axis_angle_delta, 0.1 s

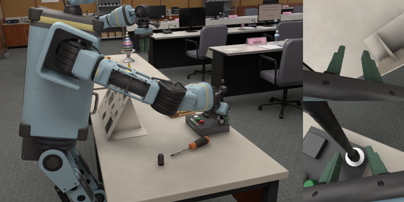R 656 -81 65, 55 41 -73, 60 -80 0, 48. L 422 402 331, 1 0 -100, -76 -65 -1, 34. Base. Camera 28 -1245 608, 23 92 -33, 96 -26 -4

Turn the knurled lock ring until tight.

right position: 0.1 0.0 0.0; rotation: 0.00 0.00 1.00 11.5
left position: 0.0 0.0 0.0
base: 0.0 0.0 0.0
